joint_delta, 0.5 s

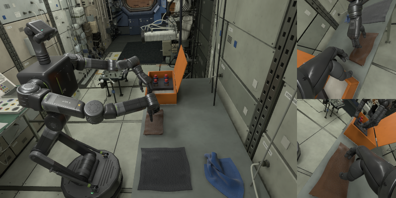R joints 73 7 -69 38 99 -70 -69, 592 -7 67, 0 1 -100, 0 100 1, 57, tips 15 11 124, 23 83 126, 6 83 125, -10 40 66, -21 39 59. L joints 62 38 -51 97 61 -74 11, 544 151 163, 0 1 -100, -82 57 1, 40, tips 15 -19 124, 24 -74 125, 6 -75 125, -10 -40 66, -21 -40 59. Torso joints 319. Base. Camera 687 -907 797, -10 83 -55, 99 7 -7

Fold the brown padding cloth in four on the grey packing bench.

R481491506482497518476499t500500500i500500499m500500501r500500500l500500500 L499501500500500501499499t500500500i500500500m500500500r500500500l500500500
